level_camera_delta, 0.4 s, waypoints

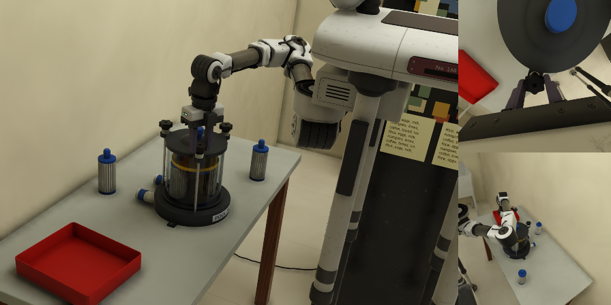R -23 621 1311, -1 100 1, 79 0 61, 37. Base. Camera 880, 4 43 90, 100 -9 0

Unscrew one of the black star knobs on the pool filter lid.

R500499500501389499463 B500500500
